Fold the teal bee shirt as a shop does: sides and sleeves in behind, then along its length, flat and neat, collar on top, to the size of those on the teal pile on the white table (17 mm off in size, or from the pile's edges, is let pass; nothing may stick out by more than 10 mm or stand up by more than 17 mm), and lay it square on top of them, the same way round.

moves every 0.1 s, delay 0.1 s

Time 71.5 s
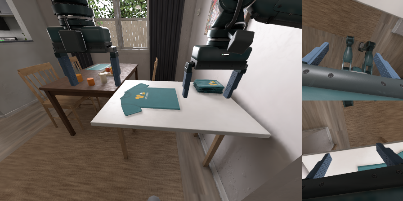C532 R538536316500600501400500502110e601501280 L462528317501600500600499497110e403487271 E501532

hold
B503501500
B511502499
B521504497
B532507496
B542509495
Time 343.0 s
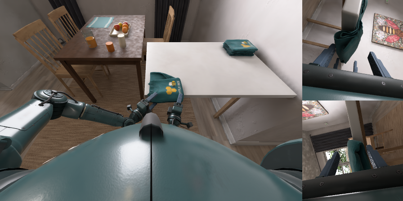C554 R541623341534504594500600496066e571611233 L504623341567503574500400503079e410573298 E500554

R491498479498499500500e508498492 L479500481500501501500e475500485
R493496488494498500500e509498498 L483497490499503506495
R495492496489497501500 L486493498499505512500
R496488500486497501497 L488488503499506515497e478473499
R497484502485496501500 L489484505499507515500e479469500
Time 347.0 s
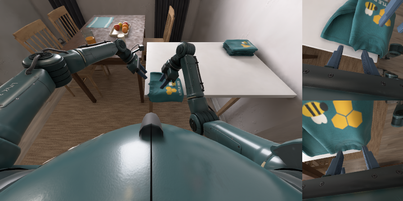C554 R513608358459591501500501400047e548591291 L492609379558581500503498400045e426549312 E500554

hold
L500500501
R500500500
L500500500
B504500500
B517500500
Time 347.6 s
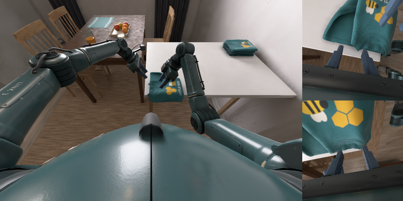C554 R512608359458591500501500400047e549590292 L492609380557582500500500400045e429549314 E500554

B532500501
R500502502499500500500 B543500501
B544500501
B535500500
B519500500
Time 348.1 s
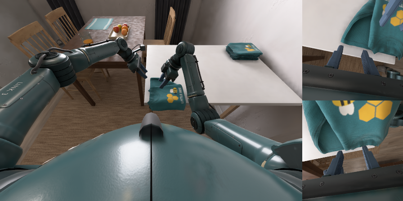C554 R512608358458591499501499400047e549590293 L492609380557582500500500400045e429549314 E500554

hold
hold
hold
R500501501
hold
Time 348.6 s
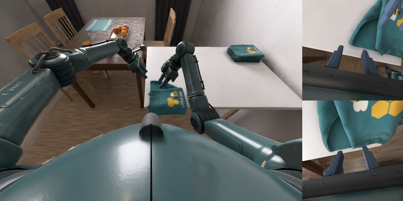C554 R512608359458591499501500400047e549590292 L492609380557582500500500400045e429549313 E500554

hold
hold
R500500500500500500497
R498502500 L502502500
R495505499500500500495 L504505500500500500495
R493509499 L507508500
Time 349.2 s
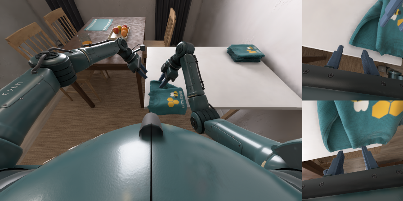C554 R512608359458591499501500400044e549590292 L492609380557582500500500400045e430549313 E500554

R492511499500500500496 L509510500500500500495
R491512498 L511512500
R491513498 L511513501
R493515499500501500500 L510514501
R495515500 L510514500
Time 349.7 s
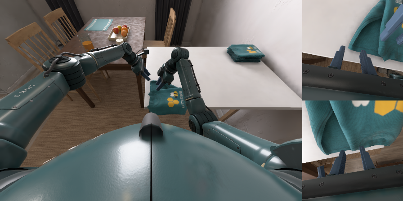C554 R507615358458591499501500400035e547592290 L498616380557582500500500400037e438553313 E500554

R496514500 L510513500
R497513500 L508513500
R498511500 L506510500
R499508500 L504507500
hold
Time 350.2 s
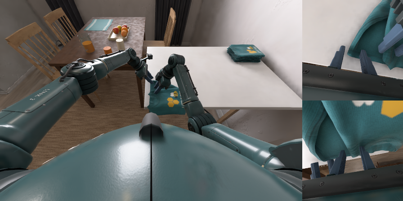C554 R505622358458591500500499400035e547593288 L502622380557582500500500400037e446557312 E500554

R500501500
L500500500
hold
R500500500501500500495 L500500500500500499494
hold
R500500499500500500500 L500500499500500500494
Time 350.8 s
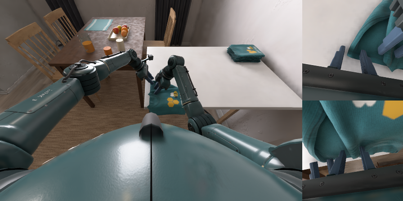C554 R505622358458591500500500400033e547594288 L503623380557582500500500400033e446557312 E500554

R500501498500500500495 L500500499500500500495
L500500499500500500494
R500501499500500500495
R500500498 L500501499500500500495
R500500498500500500496 L500501498
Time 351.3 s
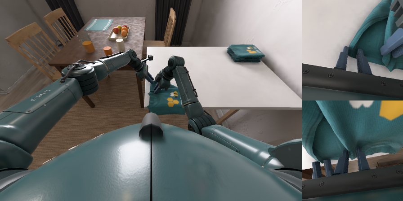C554 R505622357458591500500500400020e547594287 L503623379558582500500500400017e444557312 E500554

R500501498 L500501498500500500495
R500501499500500500496
R500501499 L499500499
R499501499500500500496 L500500499500500500496
hold
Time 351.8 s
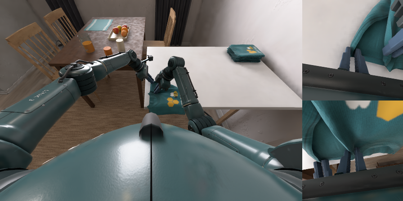C554 R505622356458591500500500400008e547595286 L502623378558582500500500400007e442557312 E500554

R500500500500500500497 L501501500500500500497
L500501500
hold
hold
hold
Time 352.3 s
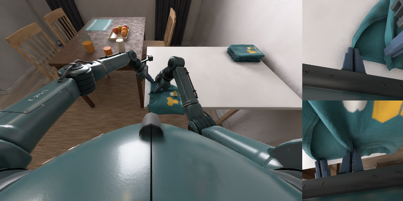C554 R505622356458591500500500400004e547595286 L503623378558582500500500400003e442557312 E500554

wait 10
R500498500
R501494499
R502489498
R503486497
R503484497
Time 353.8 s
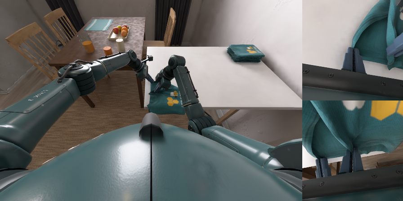C554 R506619356458591500500500400004e547595287 L503623378558582500500500400003e442557312 E500554

R504483495
R506483493
R507485492e511500501
R507486490e518500502
R509487489e519501501
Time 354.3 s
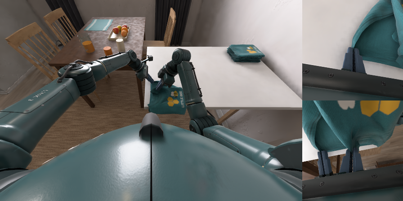C554 R509610352458591501500501400004e552595287 L503623378558582500500500400003e442557312 E500554

R509489489499501501500e518502499
R508492490500503501500e517503497
R507494490501507501500e518505493
R507495491501510502500e518506490
R506496491501511503500e518506489
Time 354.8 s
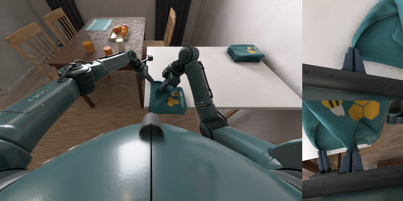C554 R513605347457590504494501400004e560596285 L503623378558582500500500400003e442557312 E500554

R506496491501511503500e518506489
R506497492501511503500e518505489
R505498493501510503500e518504490
R504500494501507502500e515503492
R502500496500505501500e510501495
